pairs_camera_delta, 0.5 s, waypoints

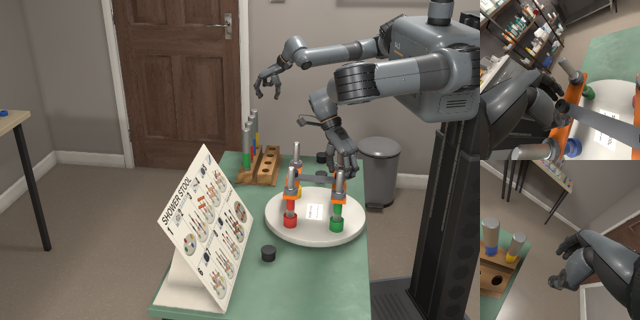R 112 -257 1973, 3 88 47, -93 -15 35, 49, tips 17 14 124, 26 79 124, 6 80 125, -13 41 67. L 301 38 1514, 1 89 46, -60 -36 72, 41, tips 16 -18 123, 26 -75 124, 6 -75 124, -13 -40 64. Base. Camera 916, -3 -89 -46

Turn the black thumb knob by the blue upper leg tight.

R: position x=+0 y=+0 z=+0 grip=-1 thumb thumb_x=+0 thumb_y=+0 thumb_z=+0 index index_x=+0 index_y=+0 index_z=+0 middle middle_x=+0 middle_y=+0 middle_z=+0 ring ring_x=+0 ring_y=+0 ring_z=+0 | L: position x=+2 y=+1 z=-2 rotation rx=-0.7 ry=-50.5 rz=-26.3 grip=+1 thumb thumb_x=+0 thumb_y=+0 thumb_z=+0 index index_x=+0 index_y=+0 index_z=+0 middle middle_x=+0 middle_y=+0 middle_z=+0 ring ring_x=+0 ring_y=+0 ring_z=+3 | base forward=+0 left=+0 turn_left=+0.0
